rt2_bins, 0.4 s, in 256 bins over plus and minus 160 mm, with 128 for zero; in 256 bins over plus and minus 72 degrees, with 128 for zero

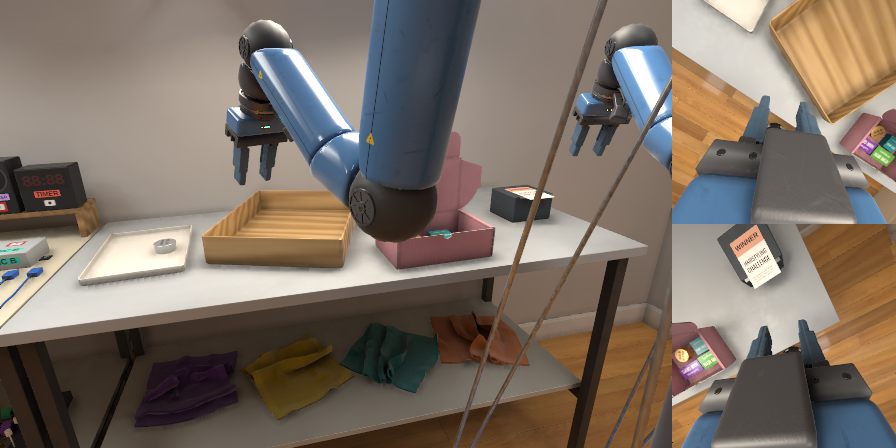R 465 -357 965, 39 -14 -91, -34 -94 0, 40. L 457 382 970, 38 17 -91, 41 -91 0, 40. Base. Camera -271 395 1121, 92 -21 -34, -23 -97 -3

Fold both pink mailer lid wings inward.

0 136 149 123 132 119 162 162 135 103 124 124 121 97 158 128 128 128
